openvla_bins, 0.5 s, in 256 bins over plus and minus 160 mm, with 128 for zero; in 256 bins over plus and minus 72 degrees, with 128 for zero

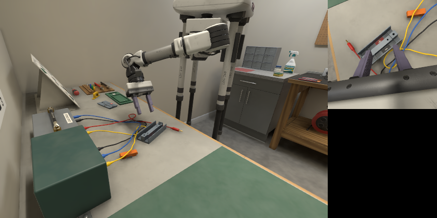R -77 5 665, 30 94 -17, -85 18 -50, 46. Base. Camera 372, 3 -92 -40

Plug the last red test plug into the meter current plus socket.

197 124 142 127 86 107 106 128 128 128
